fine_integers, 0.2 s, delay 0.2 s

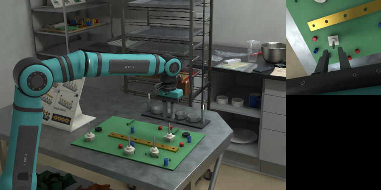R 738 -62 129, 0 0 -100, -40 91 0, 24. Camera -187 -1311 799, 50 79 -35, 84 -55 -3
73841,-6193,12943,6484,-30727,-29,2401

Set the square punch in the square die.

73944,-6204,8471,6499,-30720,-33,2401
